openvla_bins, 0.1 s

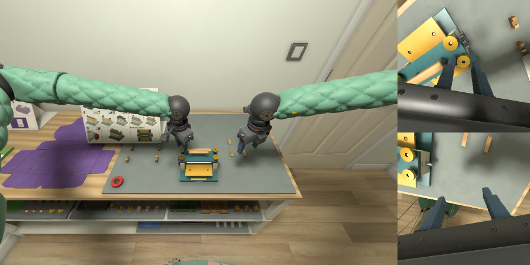R 198 62 622, -2 67 74, 90 -31 31, 65. L -75 62 679, 0 70 71, -70 -51 50, 29. Base. Camera 674, 0 -71 -71

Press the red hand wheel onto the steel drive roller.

107 131 128 135 126 130 151 124 112 118 128 124 124 68 128 128 128
